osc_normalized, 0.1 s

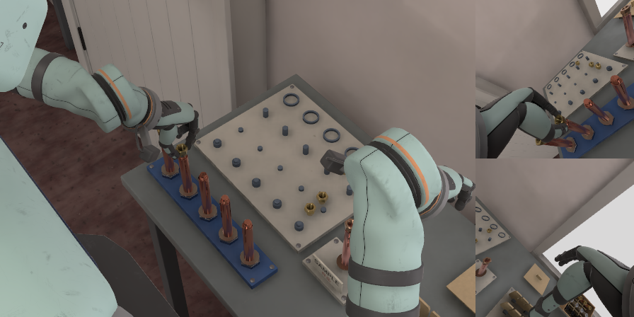R 449 -130 269, 0 0 -100, 100 0 0, 81, tips 13 -10 103, 18 89 104, 3 90 105. L 347 256 120, -1 1 -100, -99 -11 0, 5, tips 14 -25 104, 14 -50 105, 6 -37 59. Base. Camera 2 -404 998, 35 52 -78, 80 -61 -4

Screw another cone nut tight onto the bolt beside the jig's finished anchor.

[0.000, 0.000, 0.000, 0.000, 0.000, 0.000, -1.00, 0.000, 0.000, 0.000, 0.000, 0.000, 0.000, 0.000, 0.000, 0.000, -0.002, -0.002, -0.004, -0.005, 0.002, -0.326, 1.00, 0.000, 0.000, 0.000, 0.000, 0.000, 0.000, 0.000, 0.000, 0.000, 0.000, 0.000, 0.000]
